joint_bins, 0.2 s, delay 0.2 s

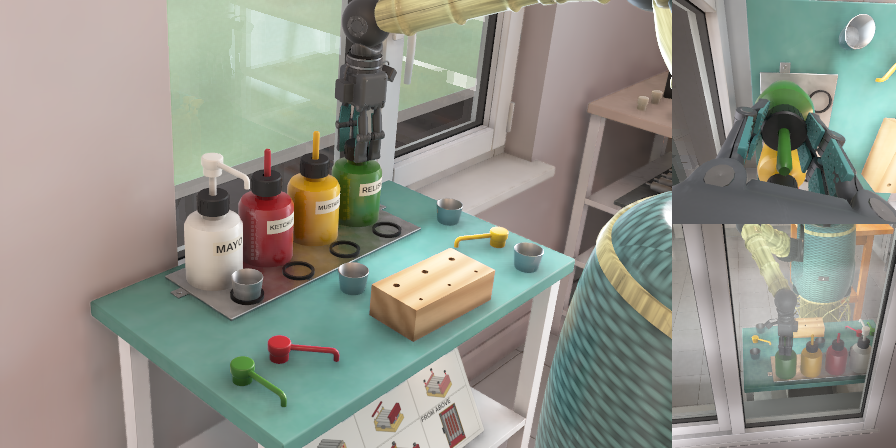R joints 129 19 36 77 -41 -68 123, 885 -162 150, 0 0 -100, -100 6 0, 48. Torso joints 453. Camera -298 719 751, 72 -51 -46, -56 -83 5

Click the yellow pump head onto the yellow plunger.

131 128 128 127 130 124 126 145 128
